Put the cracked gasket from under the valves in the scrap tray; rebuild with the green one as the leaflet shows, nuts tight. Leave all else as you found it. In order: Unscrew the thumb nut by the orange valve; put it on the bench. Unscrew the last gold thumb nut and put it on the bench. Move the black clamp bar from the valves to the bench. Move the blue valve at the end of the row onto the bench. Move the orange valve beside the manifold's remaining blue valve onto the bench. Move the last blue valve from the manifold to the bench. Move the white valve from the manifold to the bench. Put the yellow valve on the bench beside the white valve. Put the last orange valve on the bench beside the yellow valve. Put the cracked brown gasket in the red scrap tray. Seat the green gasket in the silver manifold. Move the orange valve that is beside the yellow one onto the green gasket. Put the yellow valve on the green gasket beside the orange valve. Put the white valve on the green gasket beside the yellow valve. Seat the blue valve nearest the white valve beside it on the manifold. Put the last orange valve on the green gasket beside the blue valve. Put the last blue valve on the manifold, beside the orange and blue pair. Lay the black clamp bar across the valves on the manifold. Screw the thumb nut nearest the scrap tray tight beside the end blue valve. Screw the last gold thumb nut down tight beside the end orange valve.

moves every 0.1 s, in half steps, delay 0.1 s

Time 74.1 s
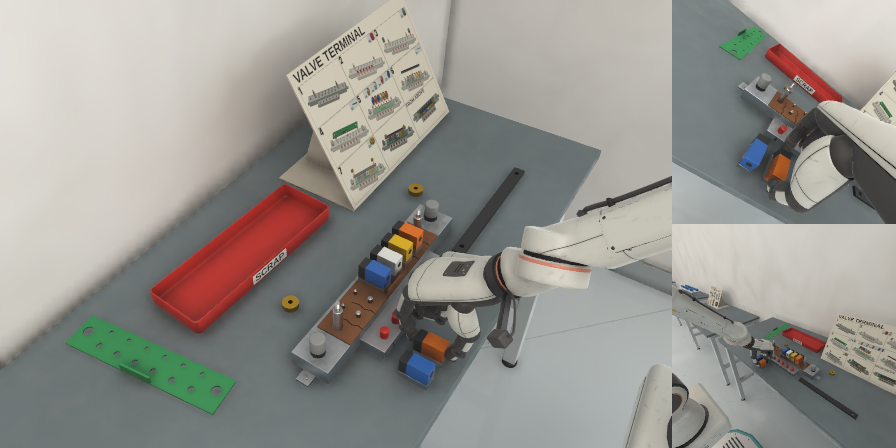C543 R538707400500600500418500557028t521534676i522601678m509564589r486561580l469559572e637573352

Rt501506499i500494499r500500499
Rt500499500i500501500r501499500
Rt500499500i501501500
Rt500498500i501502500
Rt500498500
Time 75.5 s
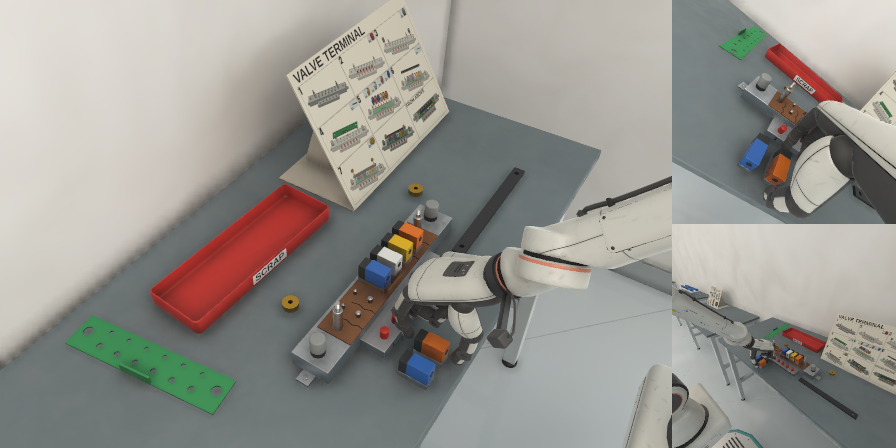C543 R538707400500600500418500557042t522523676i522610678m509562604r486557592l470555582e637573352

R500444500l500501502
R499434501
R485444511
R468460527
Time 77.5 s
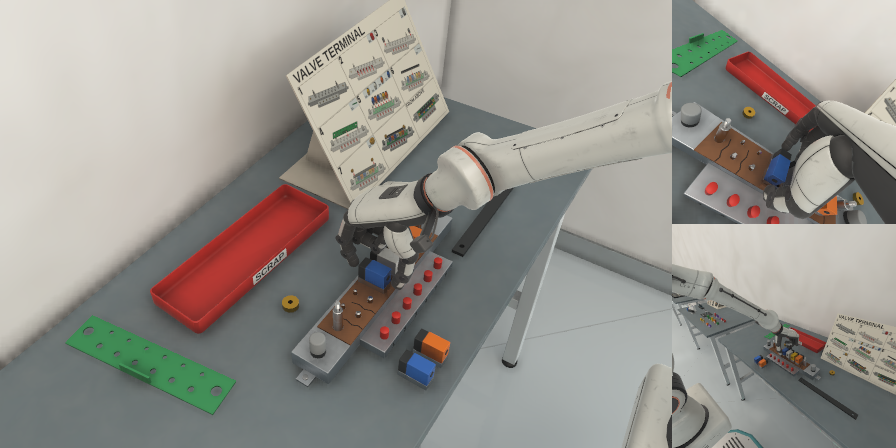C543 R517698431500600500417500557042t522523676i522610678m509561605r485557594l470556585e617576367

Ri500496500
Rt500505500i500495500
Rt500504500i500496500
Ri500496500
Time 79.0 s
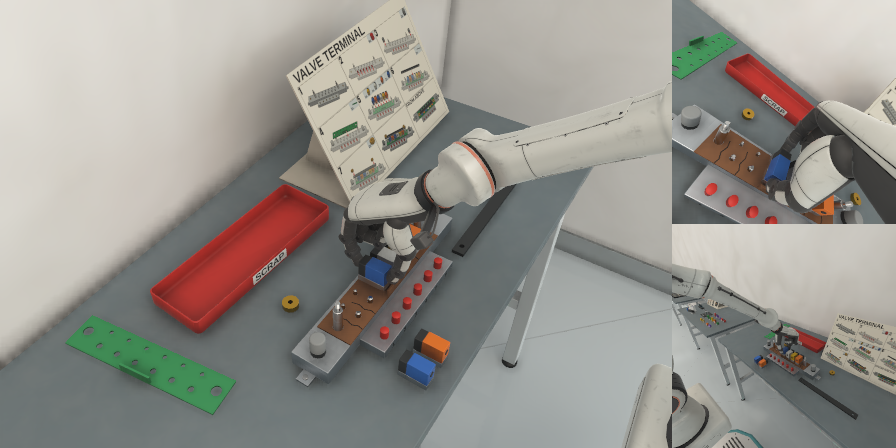C543 R517695431500600500418500557027t522533676i522600678m509562597r486557587l470557578e618576366

R557476458
R576492444m500501496r500501496l500501497
R585500435
R583504437
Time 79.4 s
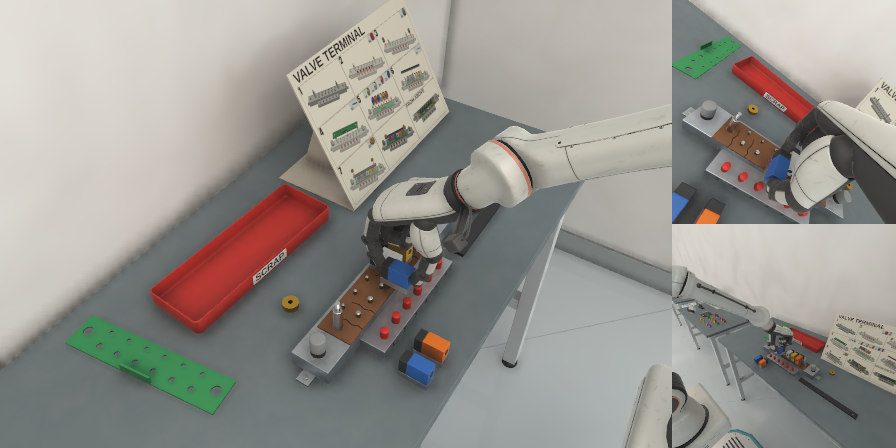C543 R528690423499600500418499557027t522533676i522600678m509562592r486558583l469558574e631573357

R576516444m500502498r499502498l500501499
R560530456
R535552476
R512568492
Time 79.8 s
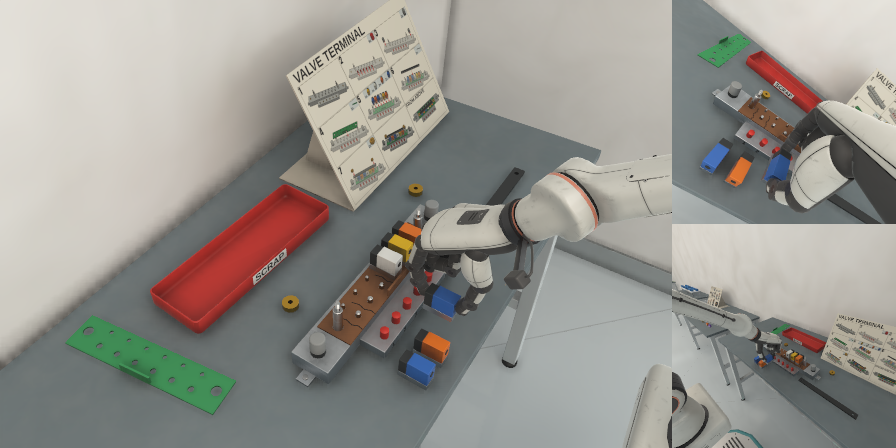C543 R544694411499600501418498557028t522533676i522600678m509564589r485560580l469559572e646574346

R501562501
R500542503
R501520501
R501506499500500500500
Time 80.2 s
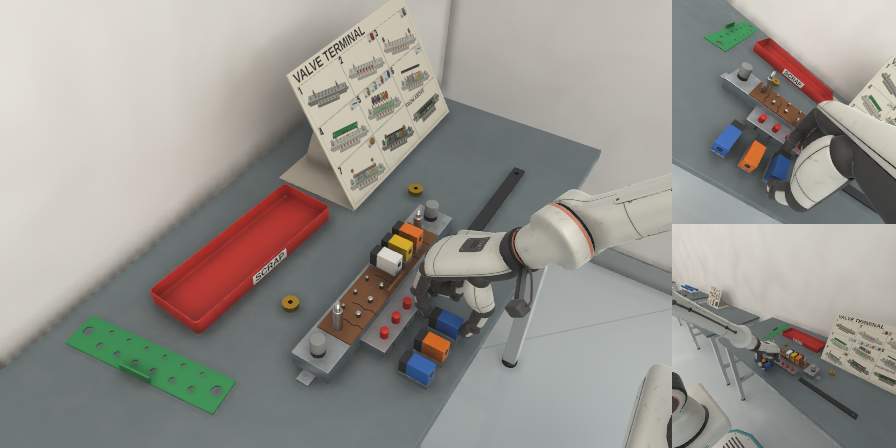C543 R545706410500600500417500556028t522533676i522600678m509564589r485560580l469560572e638573351

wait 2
Rt501518496i502482496
Rt500506499i500494499
Rt500499500i500501500
Rt500499500i500501500
Rt500498500i500501500
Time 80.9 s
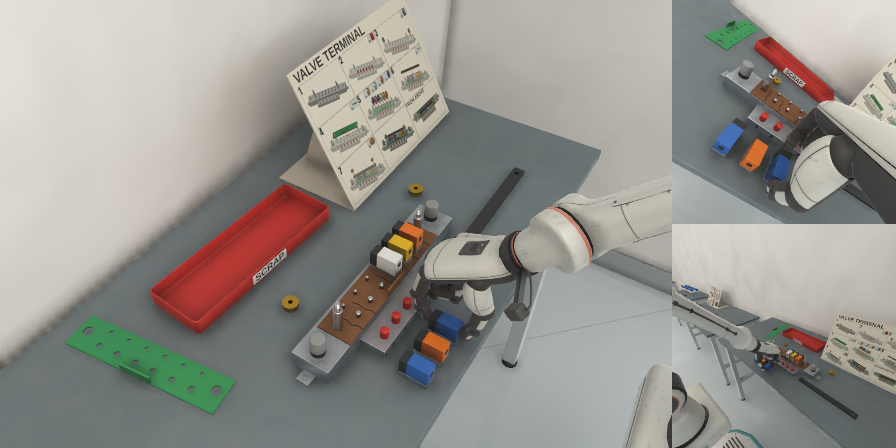C543 R545707410500600500417500556030t522532676i521602678m509564589r485560580l469560572e638573351

Rt500498500i500502500
Rt500494500i500505500m500499503r500499502l500499502
Rt500492500i500509500m500499508r501496504l500500504
Ri500506500m500499508r500498508l500498505
Rm499500509r500499506l502497508
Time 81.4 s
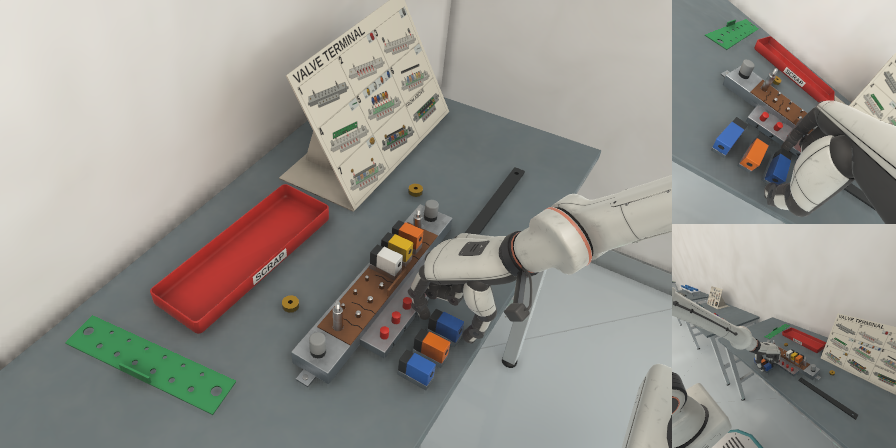C543 R545707410500600500417500556040t521525676i521610678m509563594r486558583l468559575e638573351

Rm499499508r500500504
Rm500499507r500500503l500500504
R501496501m500499504r500500503l500500503
R501480501r500500503
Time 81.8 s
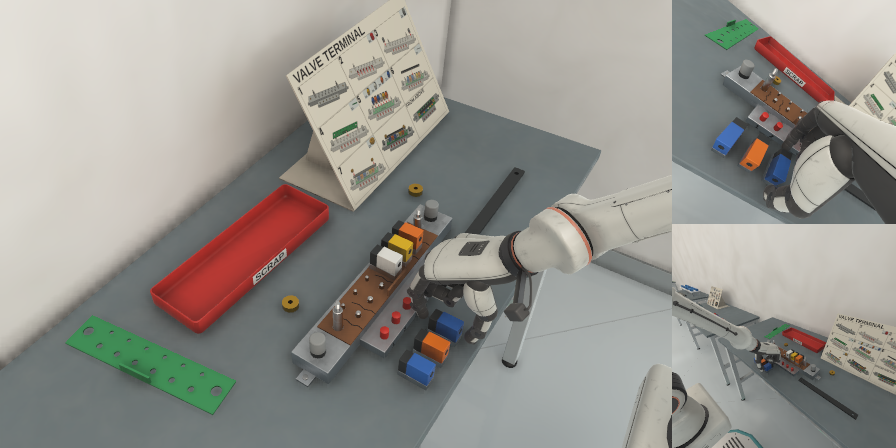C543 R545707410500600500417500556043t522523676i521611678m509562604r486557589l469556582e638573351

R500458500m500500501r500500503
R500432500r500500503l501499501
R497416506
R482422525
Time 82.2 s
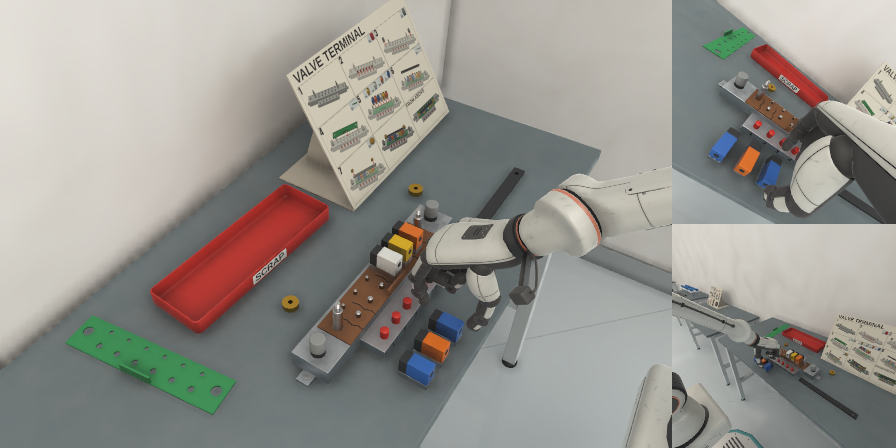C543 R545696410500600500418500557043t522523676i521611678m509562605r486557593l470555584e644574347

R464442547
R448468564
R440488574
R437498580
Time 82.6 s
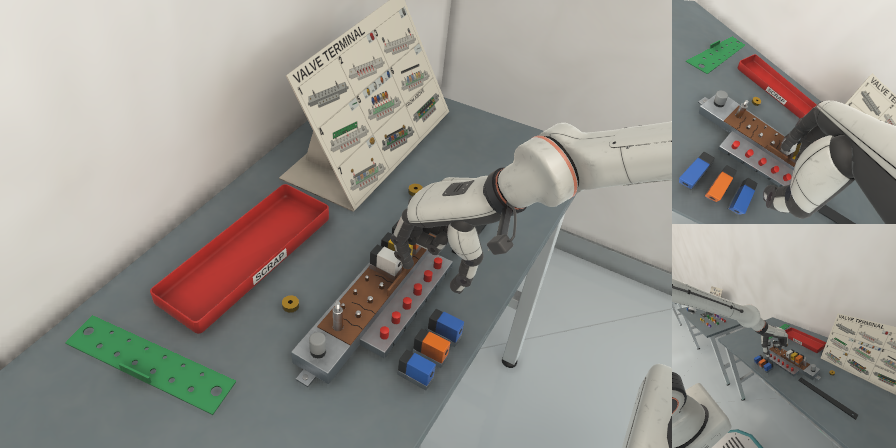C543 R536686421500600499417501556043t522523676i521611678m509562605r486557594l470555585e641573349

R440502577
R448506567
R460514551503502503500
R478532529
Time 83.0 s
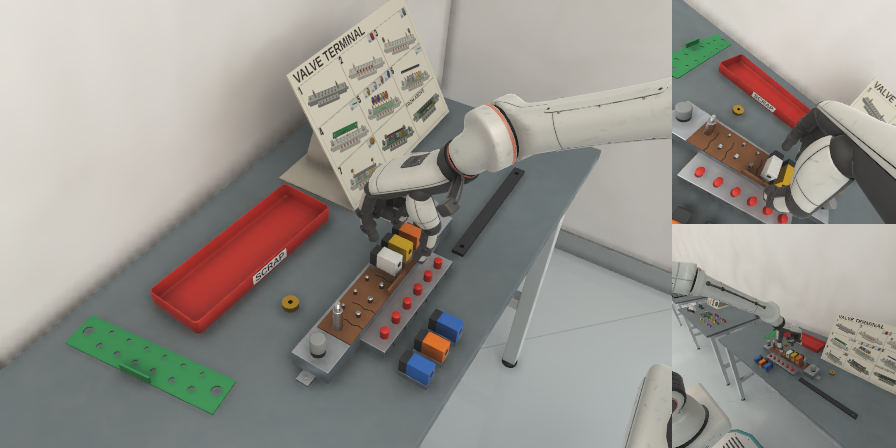C543 R524687437501600499417502556043t522523676i521611678m509562605r486557594l470555585e625574362

R494546508
R501548499
R501538499
R503522500
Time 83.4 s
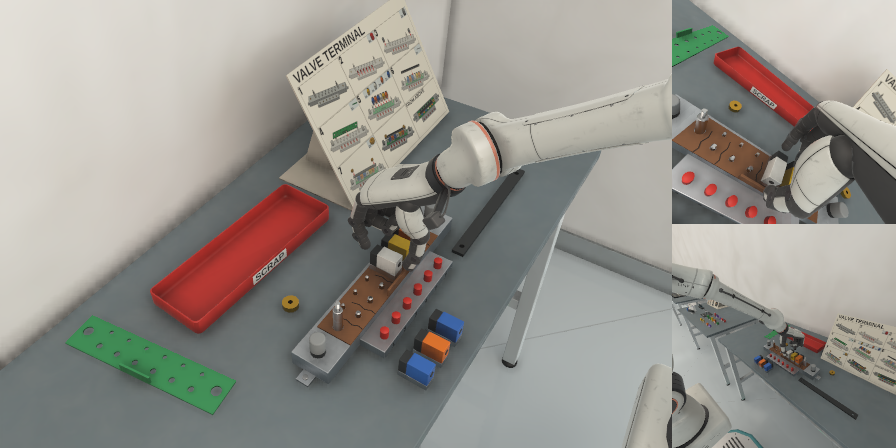C543 R522696439501600499418501557043t522523676i521611678m509562605r486557594l470555585e619576368

hold
hold
hold
hold
hold
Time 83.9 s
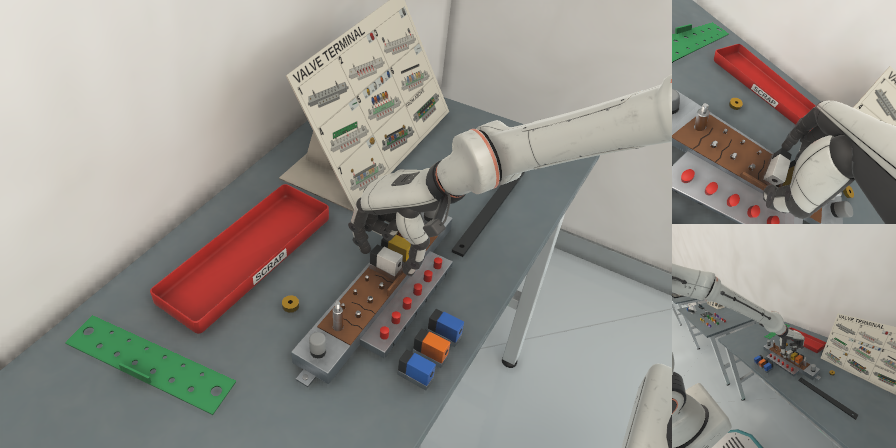C543 R522698439500600500418500557043t522523676i521611678m509562605r486557594l470555585e618576369

R500498497
hold
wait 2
Rt500506500i500495500
hold
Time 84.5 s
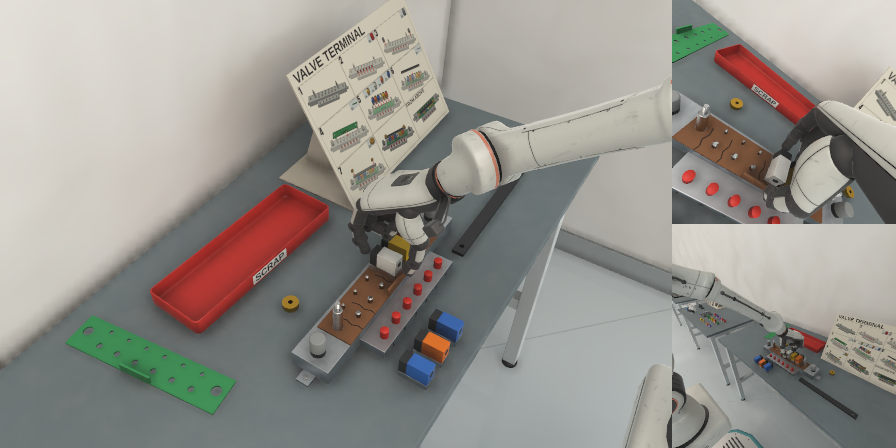C543 R522698439500600500418500557042t522523676i521611678m509562605r486557594l470555585e618576368

Ri500495500
Rt500504500i500495500
Rt500504500i500495500
Ri500495500
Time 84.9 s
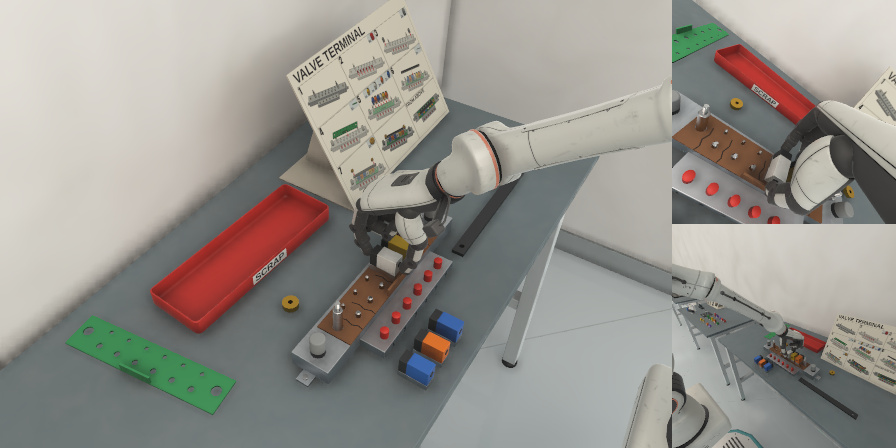C543 R522698439500600500418500557032t522529676i522604678m509562605r486557594l470555585e618576368

Rt500503500i500495500
Rt500499500i500499500
Rt501508499i501491498m500500498r500500498l500501498
Rt501517497i502482496m500499495r500500496l501500496
Rt502524495i503477494r500500496l501501496
Rm500500495r500500496l501501496
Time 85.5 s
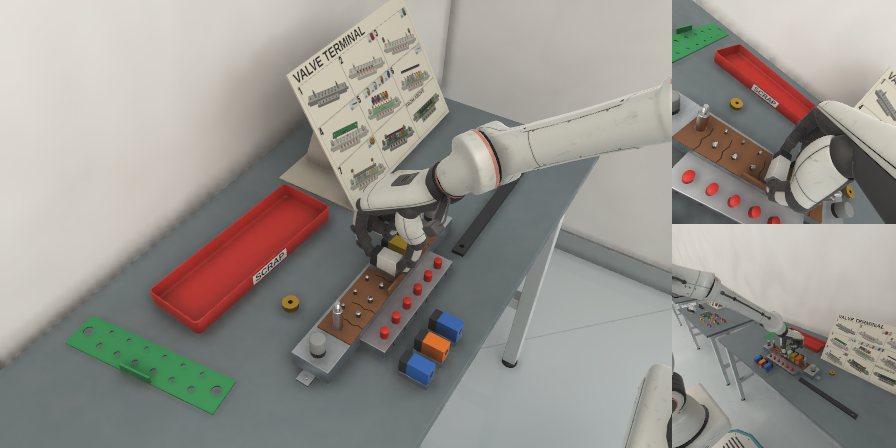C543 R522698439500600500418500557027t522532676i522600678m509561602r486557591l470556582e618576368

R501492499t501524494i502476494m500500495r500500496l501501496
R501478499r500501496
R509466495m500500496r500501496l500501497
R526462484m500500496r500501496l500501497
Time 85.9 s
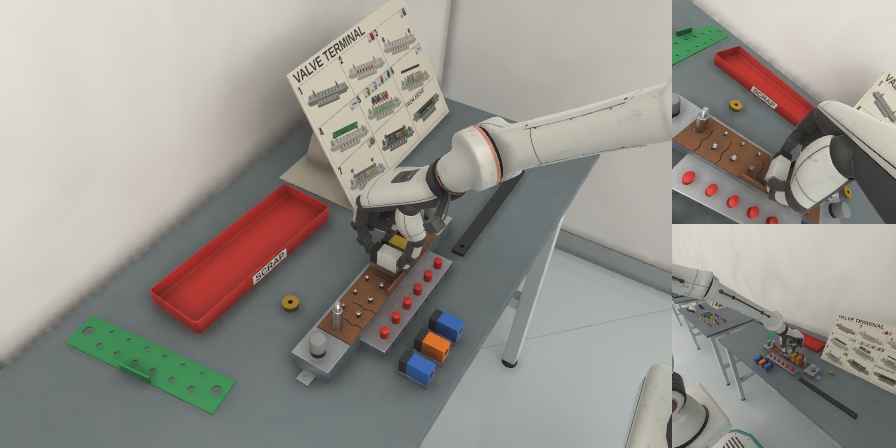C543 R522695439500600500418500557026t521533676i521600678m509561596r486557586l470557578e618576368

R549470471
R573484455m500501496r499501496l500501497
R587498444
R592502440
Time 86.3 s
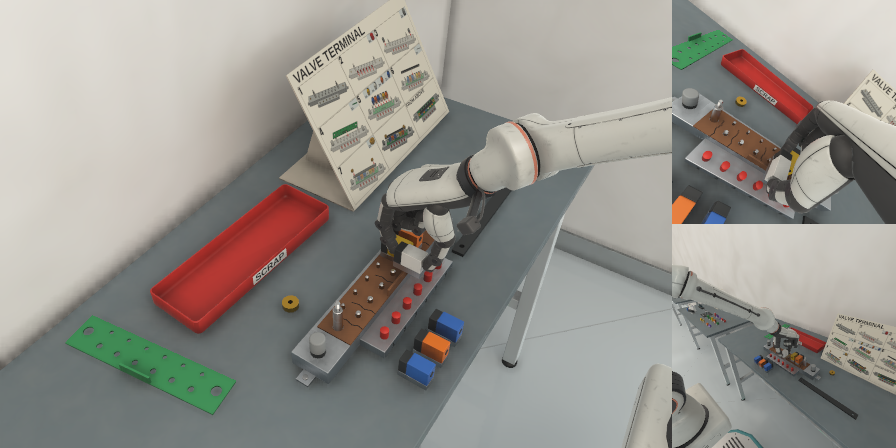C543 R534690431499600500418499557027t521533676i521600678m509562591r486558581l469558574e629574359

R584510447m500502498r500502499l500501499
R570522458
R548542472
R520562487
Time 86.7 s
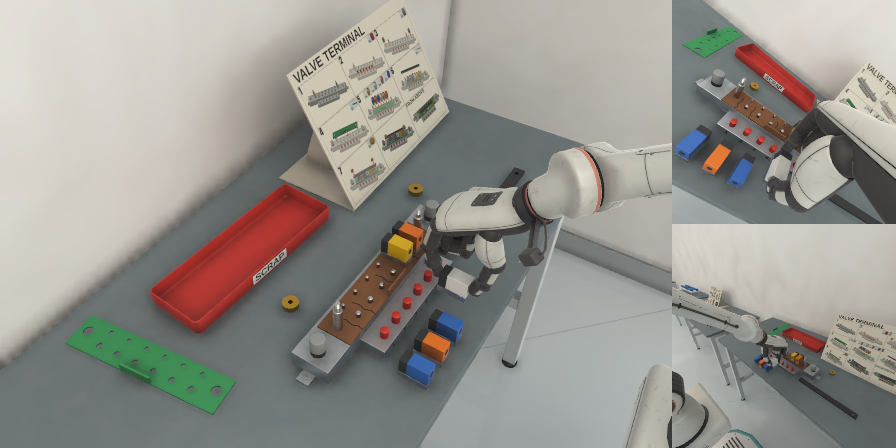C543 R550694421499600501418498557028t521533676i521600678m509564589r486560580l469560573e643574346

R504566499
R501552501
R503532500
hold
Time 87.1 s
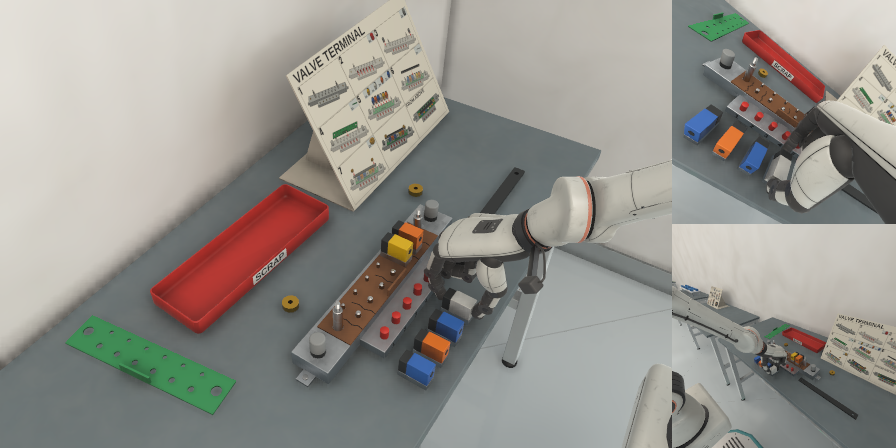C543 R552706420500600500418500557028t521533676i521600678m509564589r486560580l469560573e638573351

R501500501
hold
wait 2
R500500500t501517496i503482496r500501499
Rt500506499i501494499
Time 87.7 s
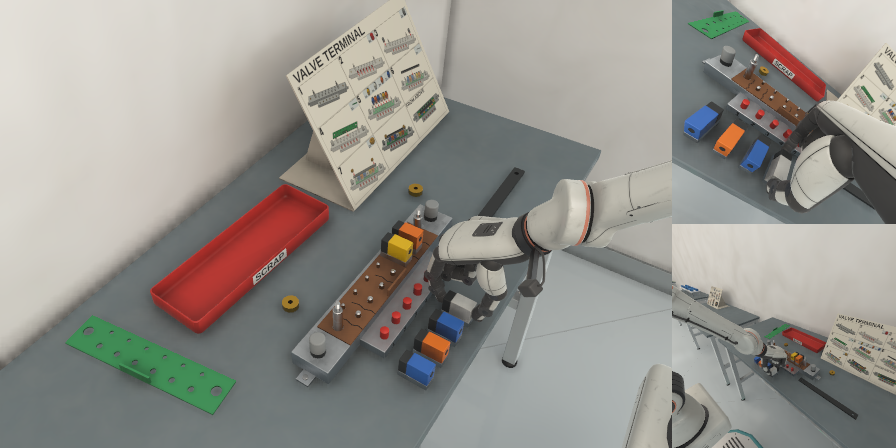C543 R552707420500600500418500557028t521533676i521600678m509564589r486560580l469560573e637573352

Rt500499500i500501500r500499500
Rt500499500i500501500r500499500
Rt500498500i500502500
Rt500498500i500502500
Rt500495500i500505500m500499502r500500502l500499502
Rt500492500i500508500m500499508r500499502
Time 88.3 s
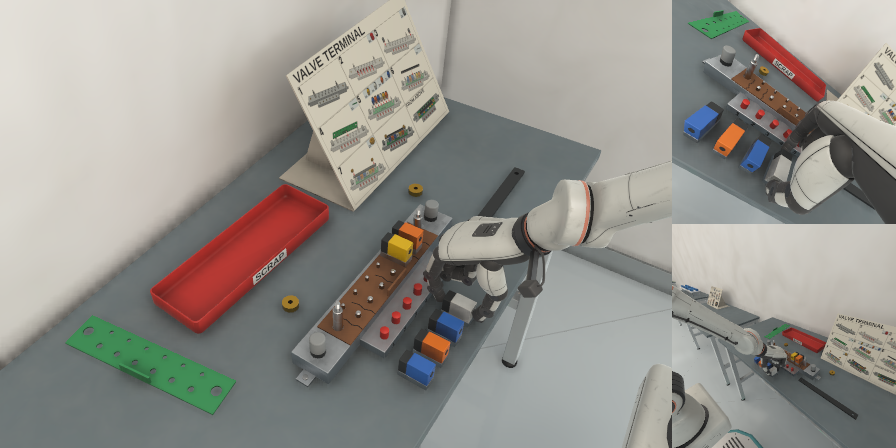C543 R552707420500600500418500557032t521530676i521603678m509564589r486560580l469560572e637573352

Rm500499508r500498508l501497507
Rm500500509l501498504
Rm500499508l501498507
Ri501500500m500499507r500500503l501499506
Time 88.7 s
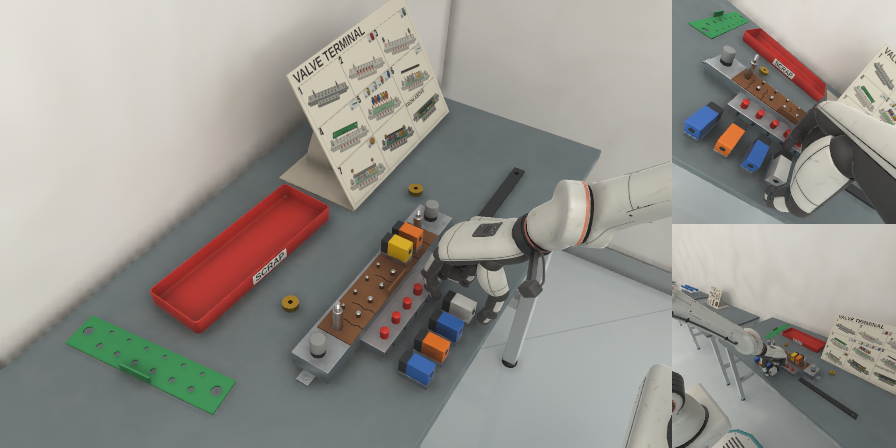C543 R552707420500600500418500557043t521523676i521611678m509563598r486558587l469557578e637573352

R500496500r500500503
R500482500m500500502r500500503
R500464500r500500503
R503446500r500500503
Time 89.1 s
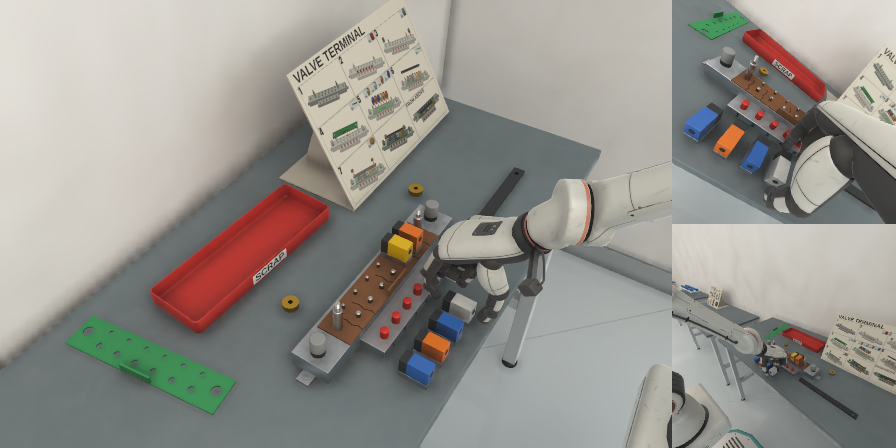C543 R551705420500600500418500557043t521522676i522611678m509562605r486558591l470555584e638573351

R499436501
R481444509
R458462520
R434480531
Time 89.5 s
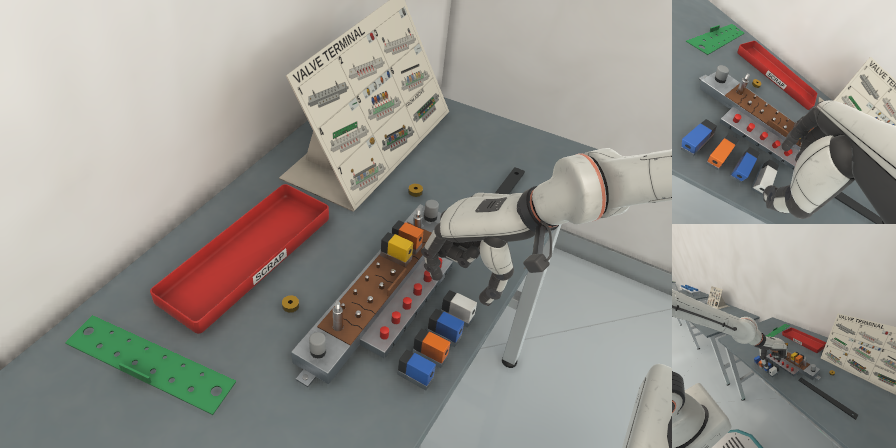C543 R550693420499600500418499557043t521522676i522611678m509562605r486557593l470556584e643574345

R416490539
R412496546
R417498555
R446498569
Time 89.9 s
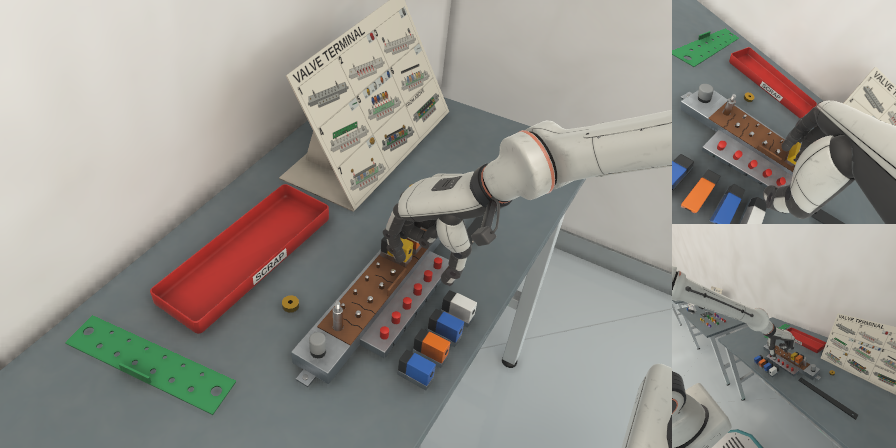C543 R534690428501600499418501557043t521522676i522611678m509562605r486558594l470556584e631573357

R477500576
R499510566
R508522547503500503500
R509532524
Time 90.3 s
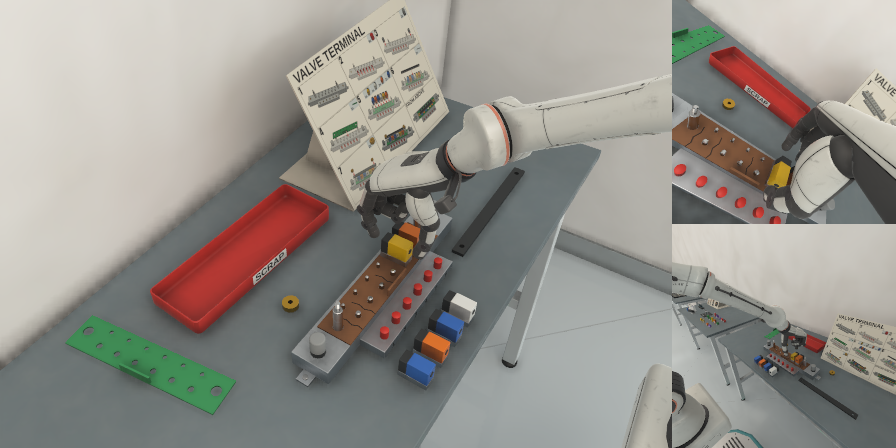C543 R526691443501600499418501557043t521522676i522611678m509562605r486558594l470556584e621576367

R507534507
R504522499
R501506499
hold
